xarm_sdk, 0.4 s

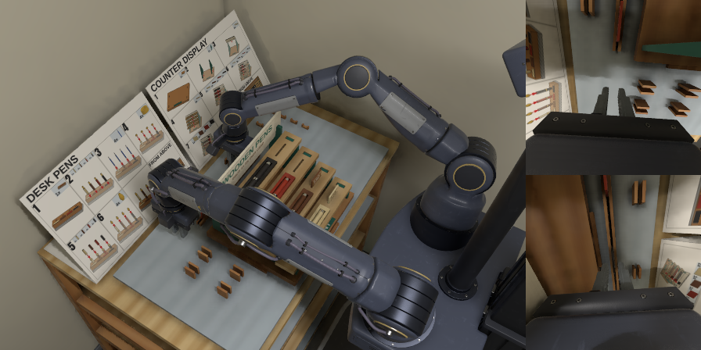R 623 -36 905, 0 0 -100, 100 0 0, 17. L 623 221 904, 0 0 -100, -100 0 0, 17. Base. Camera 67 712 2058, 32 -52 -79, -84 -54 1
right.set_servo_cartesian([622.5, -35.5, 904.9, -179.9, 0.0, 89.8])
right.set_gripper_position(130)
left.set_servo_cartesian([623.2, 221.0, 904.4, -179.9, -0.2, -90.2])
left.set_gripper_position(130)
base.move(0.0, 0.0, 0.0)

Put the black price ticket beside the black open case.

right.set_servo_cartesian([622.3, -35.1, 874.5, -179.9, -0.1, 89.8])
left.set_servo_cartesian([623.1, 221.1, 904.3, -179.9, -0.2, -90.2])
base.move(0.0, -0.1, 0.0)
